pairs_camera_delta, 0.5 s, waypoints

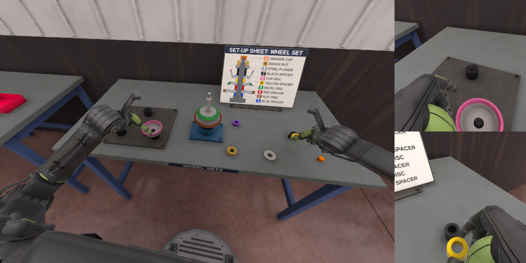R 429 21 621, -24 25 94, 88 -35 32, 19, tips 15 24 124, 15 71 125, 7 44 67, -10 41 60, -21 41 54. L -228 -31 609, 38 36 85, 63 57 -52, 72, tips 15 13 123, 15 -106 123, 6 -43 74, -10 -40 66, -21 -39 60. Base. Camera 1343, 0 -67 -74

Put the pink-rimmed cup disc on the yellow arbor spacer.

R: position x=-164 y=-88 z=-52 rotation rx=-0.2 ry=-13.0 rz=-14.7 grip=-14 thumb thumb_x=-1 thumb_y=+4 thumb_z=-1 index index_x=+1 index_y=-5 index_z=-1 middle middle_x=+0 middle_y=+0 middle_z=+0 ring ring_x=+0 ring_y=+0 ring_z=+0 little little_x=+0 little_y=+0 little_z=+0 | L: position x=+0 y=+0 z=+1 grip=+1 thumb thumb_x=+0 thumb_y=+0 thumb_z=+0 index index_x=+0 index_y=-1 index_z=+0 middle middle_x=+0 middle_y=+0 middle_z=-1 ring ring_x=+0 ring_y=+0 ring_z=+0 little little_x=+0 little_y=+0 little_z=+0 | base forward=+0 left=+0 turn_left=+0.0
